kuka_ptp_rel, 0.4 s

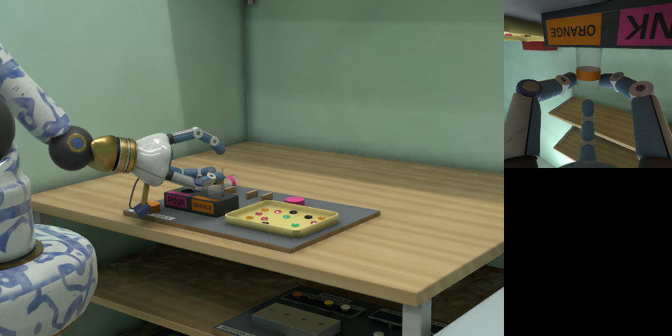R joints -83 58 -51 137 55 -41 -37, 534 90 88, 92 -33 -24, 40 79 47, 36, tips 0 -24 146, 19 13 147, -27 16 147. Torso joints 453. Base. Camera -382 -1025 406, 65 72 -22, 74 -67 -3

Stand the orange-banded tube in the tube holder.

PTP_REL {A1 0.15, A2 -4.56, A3 -1.75, A4 0.43, A5 -2.94, A6 3.92, A7 -2.32}
GRIP(39.0)
SET_thumb({thumb_x 0.0, thumb_y -5.4, thumb_z 1.6})
SET_index({index_x 4.5, index_y 5.7, index_z 2.3})
SET_middle({middle_x -1.3, middle_y 0.9, middle_z -0.1})
